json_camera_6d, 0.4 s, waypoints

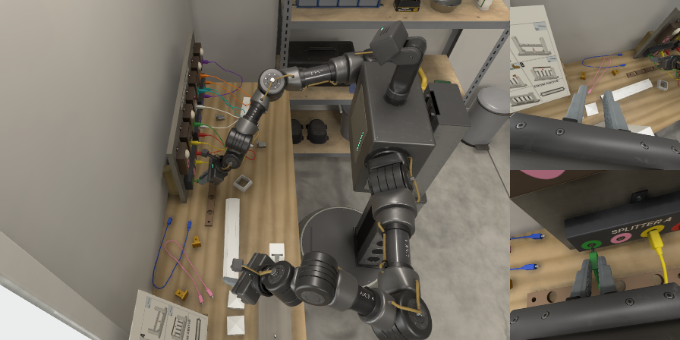R -213 40 1503, -66 44 61, 1 -81 58, 12. L -59 267 949, -61 13 78, 50 -70 50, 26. Base. Camera 2101, 0 -59 -81
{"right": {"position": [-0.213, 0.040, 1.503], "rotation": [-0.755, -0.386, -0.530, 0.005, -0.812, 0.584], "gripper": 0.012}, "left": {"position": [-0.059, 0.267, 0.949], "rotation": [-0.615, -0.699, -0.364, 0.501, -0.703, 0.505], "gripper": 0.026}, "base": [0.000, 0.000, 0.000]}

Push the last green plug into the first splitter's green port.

{"right": {"position": [-0.238, 0.040, 1.503], "rotation": [-0.751, -0.392, -0.532, 0.003, -0.807, 0.590], "gripper": 0.000}, "left": {"position": [-0.059, 0.267, 0.949], "rotation": [-0.615, -0.700, -0.364, 0.501, -0.703, 0.505], "gripper": 0.026}, "base": [0.000, 0.000, 0.000]}
